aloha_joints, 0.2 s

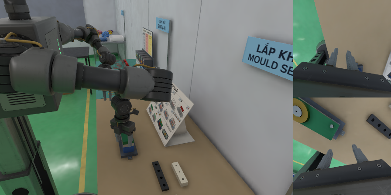R joints 78 5 -116 111 -68 -21 -28, 354 -61 136, 0 0 -100, 69 -73 0, 62. L joints 80 64 -122 124 -56 -25 32, 318 399 142, 0 0 -100, 93 -36 0, 26. Torso joints 913. Base. Camera 274 -735 728, 25 85 -46, 96 -28 0
[1.398, 1.123, -2.133, 2.168, -0.986, -0.444, 0.562, 0.24, 1.364, 0.079, -2.030, 1.945, -1.193, -0.367, -0.485, 0.56, 0.913, 0.000, 0.000, 0.000]

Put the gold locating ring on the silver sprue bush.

[1.400, 1.122, -2.133, 2.171, -0.989, -0.445, 0.567, 0.24, 1.375, 0.234, -2.073, 2.092, -1.175, -0.432, -0.508, 0.56, 0.913, 0.000, 0.000, 0.000]
